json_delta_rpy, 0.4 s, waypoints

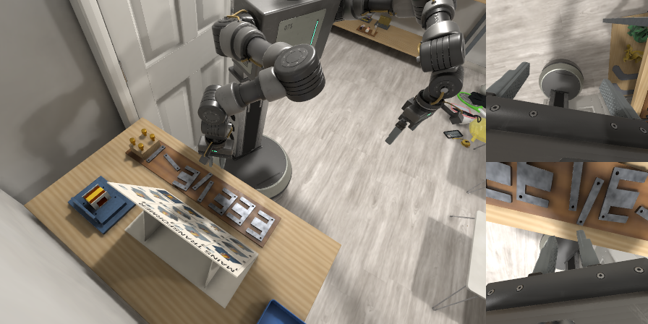R 314 -452 114, 0 0 -100, -65 -76 0, 31. L 611 70 279, 0 0 -100, 0 -100 0, 110. Base. Camera 785 -710 901, -45 36 -82, 54 84 7

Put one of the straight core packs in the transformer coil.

{"right": {"position": {"x": -28.4, "y": -10.8, "z": -53.5}, "rotation": {"roll": 0.1, "pitch": 0.4, "yaw": -32.9}, "grip": 0.23}, "left": {"position": {"x": -0.3, "y": 0.2, "z": 0.3}}, "base": {"forward": -0.1, "left": 0.0, "turn_left": 0.0}}
